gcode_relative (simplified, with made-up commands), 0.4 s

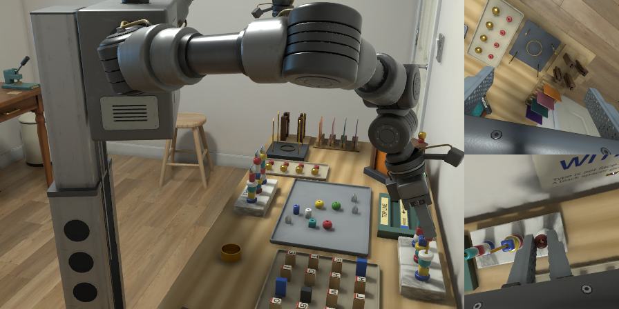R 614 -382 136, 38 -14 -91, -34 -94 0, 15. L 447 380 333, 0 0 -100, 0 100 0, 110. Camera 200 -1146 592, 6 93 -36, 100 -6 0

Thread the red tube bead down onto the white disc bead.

T1 G91 G1 X0.1 Y-0.3 Z-26.5 A0.0 B0.0 C0.0 S9.9
